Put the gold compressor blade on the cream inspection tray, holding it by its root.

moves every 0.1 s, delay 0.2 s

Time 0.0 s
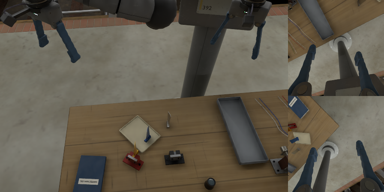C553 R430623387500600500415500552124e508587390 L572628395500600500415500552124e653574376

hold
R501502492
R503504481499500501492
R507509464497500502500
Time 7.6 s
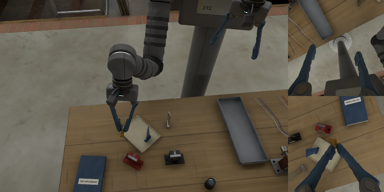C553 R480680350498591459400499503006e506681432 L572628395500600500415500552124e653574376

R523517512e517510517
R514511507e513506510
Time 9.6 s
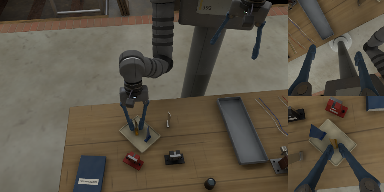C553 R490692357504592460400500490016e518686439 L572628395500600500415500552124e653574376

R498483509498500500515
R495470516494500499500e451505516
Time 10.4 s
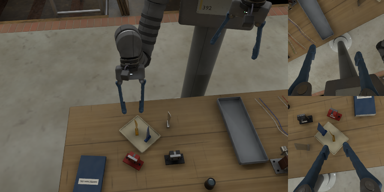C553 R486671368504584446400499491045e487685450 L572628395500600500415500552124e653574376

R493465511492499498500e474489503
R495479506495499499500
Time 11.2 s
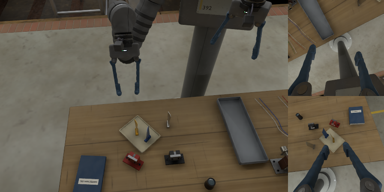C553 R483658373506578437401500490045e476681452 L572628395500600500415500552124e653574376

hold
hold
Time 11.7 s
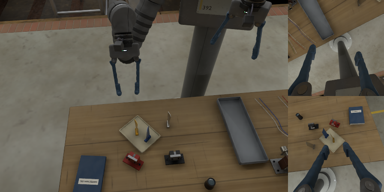C553 R483658373506578438401500490045e476681452 L572628395500600500415500552124e653574376

done
